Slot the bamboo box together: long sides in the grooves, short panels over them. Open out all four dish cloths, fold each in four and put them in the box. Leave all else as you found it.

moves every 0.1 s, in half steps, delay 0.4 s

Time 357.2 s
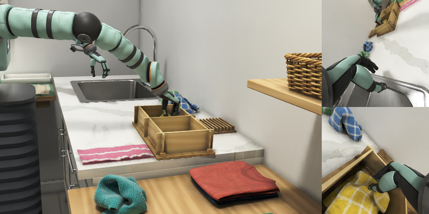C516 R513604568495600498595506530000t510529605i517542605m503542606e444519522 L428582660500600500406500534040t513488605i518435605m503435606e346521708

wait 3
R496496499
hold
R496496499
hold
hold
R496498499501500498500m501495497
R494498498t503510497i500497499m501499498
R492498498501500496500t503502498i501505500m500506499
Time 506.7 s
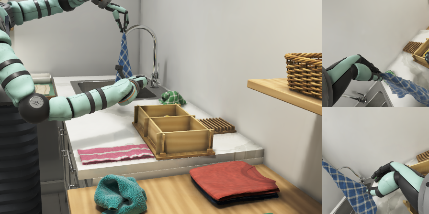C516 R476570584458503591591500542025t512520605i518558605m503558605e411577496 L460525622517599504404517480000t513466606i518455606m504460606e387499677

R493496508498496499500 L487496500498526499500
R493496508498496499500 L489496503500524500500
R493498508500494500500 L489498503500524500500
R493498508500494500500 L489498501500524500500
R493496510500496500500 L489498501500524500500
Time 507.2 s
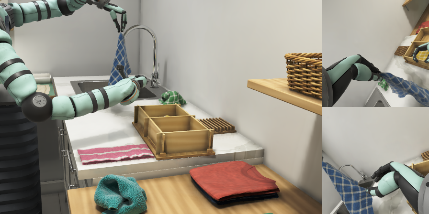C516 R475570587453503588588500547025t512520605i518558605m503558605e413576498 L458525622517598499402517504000t513466606i518455606m504460606e384504683

R493496510500496500500 L487496502500526500500
R493498508501494498500 L487496502500526500500
R493498508501494498500 L489496501498524499500
R493498508500496500500 L489498501499524502500
R493496508500496500500 L489498501500524500500
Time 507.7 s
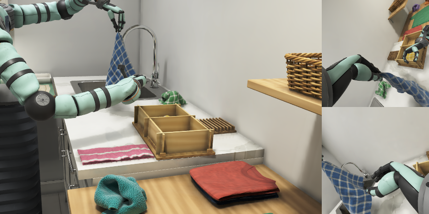C516 R473570589449503586586500551025t512520605i518558605m503558605e414576500 L456525623517598496405517526000t513466606i518455606m504460606e381509687

R493496508500494500500 L489498501500524500500
R493498508500494500500 L489496501500524500500
R493498508500496500500 L489498501500524500500
R493496508500496500500 L489498501500524500500
R493496508500494500500 L487496500500526500500
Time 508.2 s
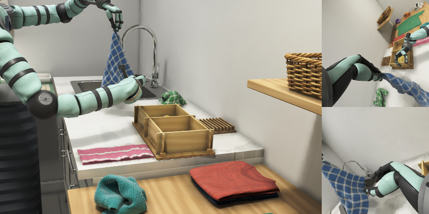C516 R472570592445503583583500555025t512520605i518558605m503558605e416575502 L453525623515598492414517548000t513465606i518455606m504460606e380513689

R493498508500494500500 L487496500499526502500
R493498508500496500500 L489498501499524502500
R493498508500496500500 L489498501500524500500
R493498508498494499500 L489498501500524500500
R493496508498494499500 L489498501500524500500
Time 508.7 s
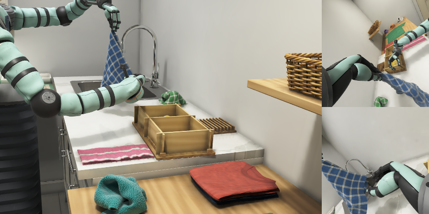C516 R471570594440503580580500560025t512520605i518558605m503558605e417575505 L451525623513599489428517567000t513465606i518455606m504460606e380516689

R494496507500494500500 L489498501500524500500
R493498508 L490496499500524500500
R493498508501496498500 L490496499500524500500
R493496508501494498500 L489496501500526500500
R493498508500494500500 L489498501500526500500
